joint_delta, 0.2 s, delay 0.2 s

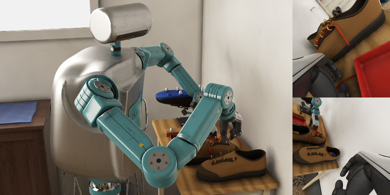R joints 63 33 -42 112 70 -87 1, 477 -101 240, 0 0 -100, 51 86 0, 4, tips 18 33 107, 18 61 108, 6 43 74. L joints 79 79 -115 100 124 -20 -68, 385 369 -5, 0 0 -100, -60 80 0, 4, tips 18 -33 106, 18 -61 107, 7 -44 74. Torso joints 300. Base. Camera 469 -1337 817, -20 92 -32, 98 21 -2

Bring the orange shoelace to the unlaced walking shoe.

R500499500499500500500501t500500500i499499500m500500500 L495497500496504502496496t500496501i500504501m500500499
